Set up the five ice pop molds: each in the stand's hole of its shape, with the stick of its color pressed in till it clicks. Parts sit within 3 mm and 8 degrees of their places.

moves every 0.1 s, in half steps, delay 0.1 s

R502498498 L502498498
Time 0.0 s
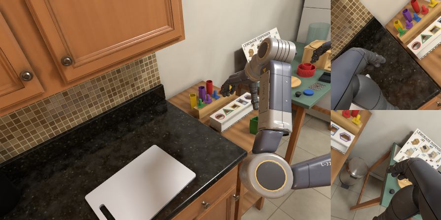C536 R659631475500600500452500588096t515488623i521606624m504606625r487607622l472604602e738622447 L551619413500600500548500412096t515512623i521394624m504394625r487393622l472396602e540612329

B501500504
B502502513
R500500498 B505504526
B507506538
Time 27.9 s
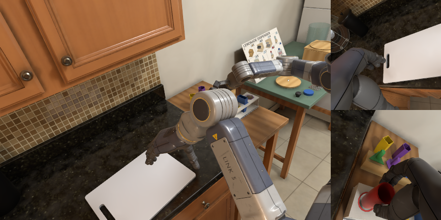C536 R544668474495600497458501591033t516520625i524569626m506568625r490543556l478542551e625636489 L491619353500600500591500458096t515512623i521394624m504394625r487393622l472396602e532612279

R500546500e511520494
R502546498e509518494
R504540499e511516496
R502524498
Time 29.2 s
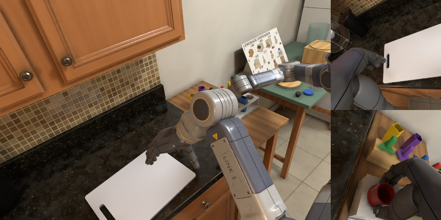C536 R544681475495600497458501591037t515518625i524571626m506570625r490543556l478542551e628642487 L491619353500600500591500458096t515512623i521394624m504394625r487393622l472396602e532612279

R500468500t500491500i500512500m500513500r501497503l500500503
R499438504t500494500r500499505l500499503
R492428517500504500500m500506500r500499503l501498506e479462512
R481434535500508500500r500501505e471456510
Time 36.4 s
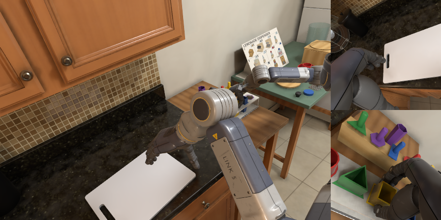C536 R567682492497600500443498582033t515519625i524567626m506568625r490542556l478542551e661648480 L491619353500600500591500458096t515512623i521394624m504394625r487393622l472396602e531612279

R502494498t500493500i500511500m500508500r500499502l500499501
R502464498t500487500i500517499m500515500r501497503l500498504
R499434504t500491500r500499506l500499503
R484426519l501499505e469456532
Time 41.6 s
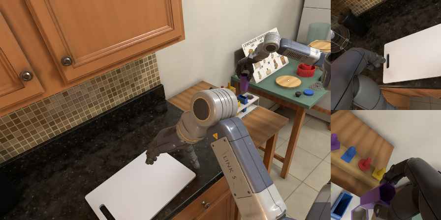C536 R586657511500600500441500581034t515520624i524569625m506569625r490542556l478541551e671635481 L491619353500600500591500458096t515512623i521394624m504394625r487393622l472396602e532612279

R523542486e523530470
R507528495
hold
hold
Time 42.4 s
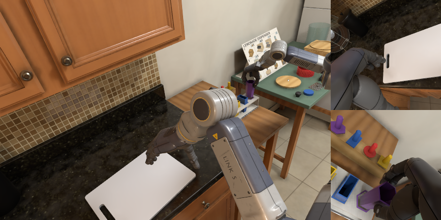C536 R591666509500600501440500580034t515520624i524569625m506569625r490542556l478541551e679642473 L491619353500600500591500458096t515512623i521394624m504394625r487393622l472396602e532612279

R500556500
R500556498e504528478
R502548498e504522480
R502528498e502514488
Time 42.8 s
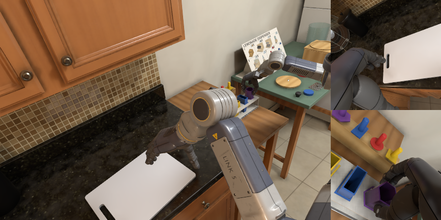C536 R591679509501600501439499579034t515520624i524569625m506569625r490542556l478541551e680650467 L491619353500600500591500458096t515512623i521394624m504394625r487393622l472396602e531612279

hold
hold
hold
R502504498t501507499i500497499m500497499
R502510498t500499500i500499500m500499500
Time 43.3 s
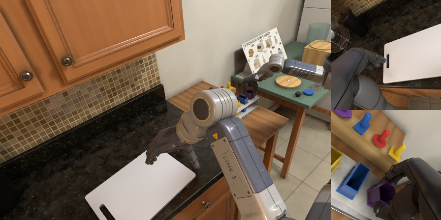C536 R591681509501600502439499579034t515520624i524569625m506569625r490542556l478541551e680651466 L491619353500600500591500458096t515512623i521394624m504394625r487393622l472396602e531612279

R502508500t500498500i500502500m500502500
Rt500498500i500503500m500503500
Rt500497500i500504500m500504500
R502494498t500493500i500509500m500510500r500499502l500499502
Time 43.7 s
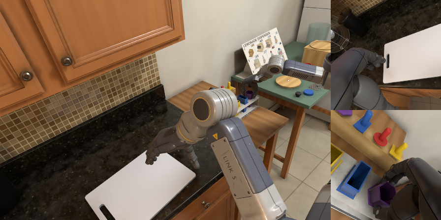C536 R591682509501600502439499579040t515517624i524572625m506572625r490542556l478541551e680651466 L491619353500600500591500458096t515512623i521394624m504394625r488393622l472396602e531612279

R502470498t500495500i500508500r501497503l500499505
R500444502r500499506l500499504
R487442516
R472452535i500501500r500500503l501500502e469462549
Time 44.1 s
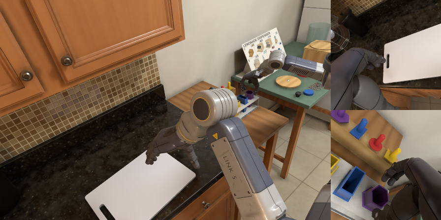C536 R589673511501600502439499579053t515512624i524580625m506581625r490540561l478540555e678647471 L491619353500600500591500458096t515512623i521394624m504394625r487393622l472396602e531612279

R455470558498502502500r500500502e454464554
R444484574t500501500r500500502e442470553
R439494579r500500502l500500502e435474550
R441498576r500500502
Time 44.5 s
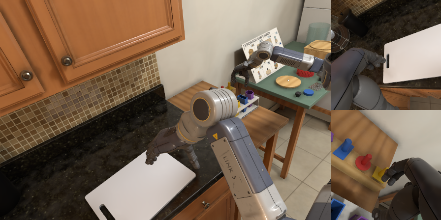C536 R578669526500600500440500580053t515512624i524581625m506581625r490540564l478540557e666640482 L491619353500600500591500458096t515512623i521394624m504394625r487393622l472396602e531612279

R454498562r500500502l500500502
R468498544
R483498523r500500501
Rl501499501
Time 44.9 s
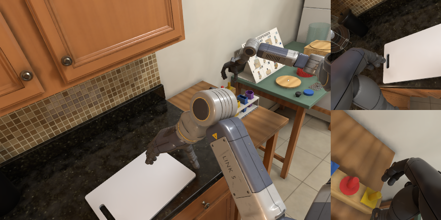C536 R569669536500600500440500580053t515513624i524581625m506581625r490540566l478540559e657637487 L491619353500600500591500458096t515512623i521394624m504394625r487393622l472396602e532612279

R502500500500502500500
R502500498
hold
R502502498t500504500i500496500m500496500
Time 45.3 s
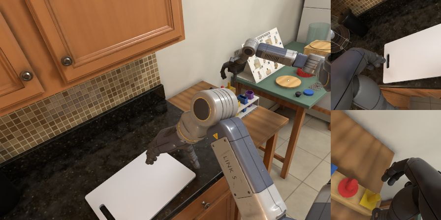C536 R569669536500600500440500580053t515513624i524581625m506581625r490540566l479539560e656637487 L491619353500600500591500458096t515512623i521394624m504394625r487393622l472396602e532612279

R502516498t500505500i500495500m500495500
R502534498t500505500i500495500m500495500
R502542498t500504500i500495500m500495500e504518491
R502544498t500504500i500495500m500495500e504518491
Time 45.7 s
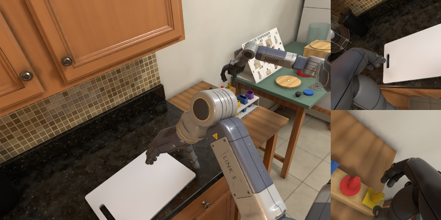C536 R569674536500600500440500580043t515517624i524576625m506576625r490540566l479539560e656639486 L491619353500600500591500458096t515512623i521394624m504394625r487393622l472396602e532612279

R502534498500500502500t500504500i500495500m500495500e502516492
R502524498t500504500i500495500m500495500
R502510498t500504500i500495500m500495500
R500502498t500504500i500495500m500495500
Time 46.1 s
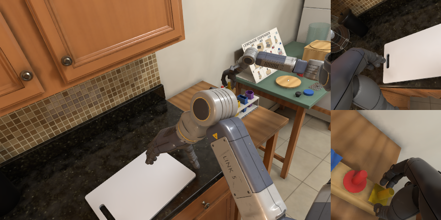C536 R570681536500600500440500580031t516522624i524569625m506569625r490540566l479539560e657643484 L491619353500600500591500458096t515512623i521394624m504394625r487393622l472396602e532612279

Rt499504500i500495500m500495500
Rt499504500i500495500m500495500
Rt500504500i500495500m500495500
Rt500504500i500495500m500495500
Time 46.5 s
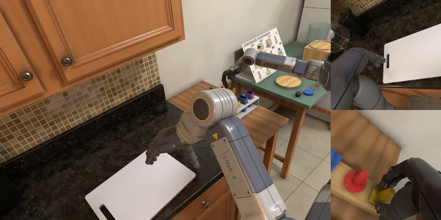C536 R569681536500600500440500580022t515526624i524563625m506564625r490540566l479539560e657643484 L491619353500600500591500458096t515512623i521394624m504394625r487393622l472396602e532612279

Rt500505500i500495500m500495500
Rt500505500i500495500m500495500
Rt500505500i500495500m500495500
Rt500502500i500495500m500497500
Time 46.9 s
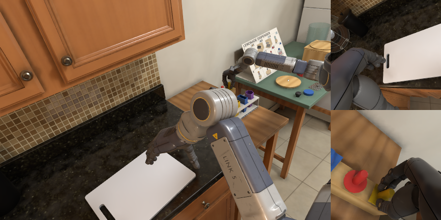C536 R569681536500600500440500580012t515531625i524557625m506558626r490540566l479539560e657643484 L491619353500600500591500458096t515512623i521394624m504394625r487393622l472396602e532612279

Rt500499500i500495500m500500499
Rt500503499i500498500m500498499
Rt500508498i499498499m500496498r500500499l500500499
Rt501513497i499497498m500494498r500500497l500500497
